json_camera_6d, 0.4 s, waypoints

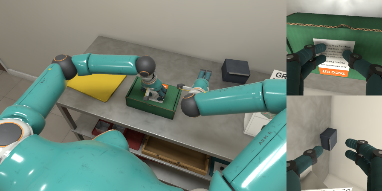R 253 -59 771, 43 -38 82, 4 -90 -44, 40, tips 0 -29 145, 12 28 147, -12 28 147. L 54 -2 866, 20 43 88, -92 -22 31, 29, tips 0 24 146, 12 -22 147, -12 -22 147. Base. Camera 1633, 0 -62 -79
{"right": {"position": [0.253, -0.059, 0.771], "rotation": [-0.900, -0.223, 0.374, 0.040, -0.897, -0.439], "gripper": 0.040, "thumb": [0.000, -0.029, 0.145], "index": [0.012, 0.028, 0.147], "middle": [-0.012, 0.028, 0.147]}, "left": {"position": [0.054, -0.002, 0.866], "rotation": [-0.326, 0.874, -0.359, -0.925, -0.217, 0.313], "gripper": 0.029, "thumb": [0.000, 0.024, 0.146], "index": [0.012, -0.022, 0.147], "middle": [-0.012, -0.022, 0.147]}, "base": [0.000, 0.000, 0.000]}

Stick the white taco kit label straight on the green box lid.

{"right": {"position": [0.253, -0.058, 0.772], "rotation": [-0.900, -0.223, 0.374, 0.040, -0.898, -0.438], "gripper": 0.040, "thumb": [0.000, -0.029, 0.145], "index": [0.012, 0.028, 0.147], "middle": [-0.012, 0.028, 0.147]}, "left": {"position": [0.051, -0.006, 0.862], "rotation": [-0.328, 0.871, -0.365, -0.925, -0.217, 0.313], "gripper": 0.042, "thumb": [0.000, 0.031, 0.146], "index": [0.012, -0.028, 0.147], "middle": [-0.012, -0.028, 0.147]}, "base": [0.000, 0.000, 0.000]}
